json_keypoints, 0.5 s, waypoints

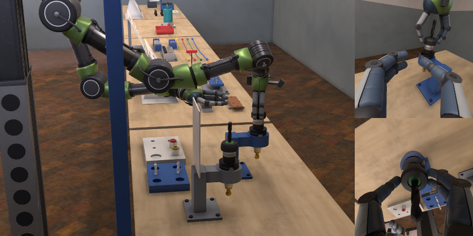R 746 -253 1030, -1 -2 -100, -38 -93 2, 50, tips 0 -34 145, 12 33 146, -12 34 146. L 650 -104 1030, 82 -57 -9, -57 -82 -2, 24, tips 0 21 145, 12 -20 146, -12 -20 147. Base. Camera 152 -1965 1640, 16 93 -33, 98 -18 -1
{"right": {"points": [747.7, -251.4, 1149.5, 759.7, -221.1, 1028.8, 733.2, -285.9, 1030.2], "thumb": [0.0, -33.8, 144.8], "index": [11.5, 32.8, 146.3], "middle": [-11.5, 33.8, 146.4]}, "left": {"points": [552.0, -35.5, 1041.3, 637.4, -121.9, 1029.9, 662.5, -86.2, 1030.7], "thumb": [0.0, 20.9, 145.2], "index": [11.5, -19.7, 146.3], "middle": [-11.5, -19.8, 146.6]}, "base": [0.0, 0.0, 0.000]}

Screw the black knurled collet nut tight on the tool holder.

{"right": {"points": [748.2, -251.7, 1150.9, 744.9, -227.7, 1030.8, 751.5, -276.3, 1030.9], "thumb": [0.0, -12.6, 139.3], "index": [11.5, 16.0, 143.4], "middle": [-11.5, 16.8, 143.4]}, "left": {"points": [551.9, -35.2, 1041.4, 637.2, -121.6, 1030.0, 662.3, -85.8, 1030.9], "thumb": [0.0, 21.4, 145.1], "index": [11.5, -19.8, 146.3], "middle": [-11.5, -20.2, 146.5]}, "base": [0.1, -0.2, -0.001]}
